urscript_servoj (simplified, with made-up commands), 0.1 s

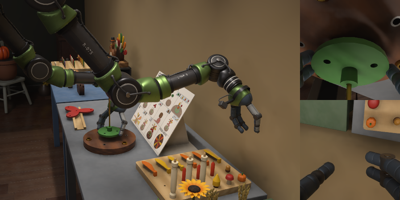R joints 28 31 74 -55 -81 -98, 587 -636 236, 12 -38 -92, 33 89 -32, 43, tips 0 -30 146, 12 29 146, -12 30 146. L joints -18 27 55 46 -85 120, 509 -29 64, -43 -6 -90, 15 -99 0, 97, tips 0 58 146, 12 -55 147, -12 -57 147. Torso joints 706. Base. Camera -458 -1070 685, 72 61 -32, 65 -76 3
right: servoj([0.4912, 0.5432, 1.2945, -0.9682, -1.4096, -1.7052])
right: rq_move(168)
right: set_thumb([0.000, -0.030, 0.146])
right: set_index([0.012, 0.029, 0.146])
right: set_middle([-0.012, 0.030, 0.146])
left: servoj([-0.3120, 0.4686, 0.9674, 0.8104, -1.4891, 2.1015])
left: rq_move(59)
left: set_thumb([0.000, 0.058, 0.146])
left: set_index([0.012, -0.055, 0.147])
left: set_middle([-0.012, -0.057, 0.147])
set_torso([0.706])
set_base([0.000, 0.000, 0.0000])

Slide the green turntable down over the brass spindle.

right: set_index([0.012, 0.030, 0.146])
left: servoj([-0.3123, 0.4746, 0.9344, 0.8119, -1.4683, 2.0807])
left: rq_move(89)
left: set_thumb([0.000, 0.039, 0.147])
left: set_index([0.012, -0.041, 0.148])
left: set_middle([-0.012, -0.041, 0.148])
set_base([0.000, 0.000, -0.0001])
